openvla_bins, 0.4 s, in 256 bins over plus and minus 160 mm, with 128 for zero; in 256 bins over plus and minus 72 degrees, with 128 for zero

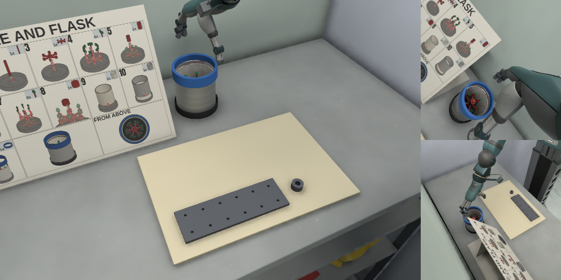R -25 -207 750, 0 70 72, -64 -55 53, 96, tips 16 -23 117, 21 116 118, 4 117 119. Base. Camera 573, -1 -70 -72

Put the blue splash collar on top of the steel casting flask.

154 127 84 128 129 128 255 128 128 128 128 128 128 128 128 128 128 128 128
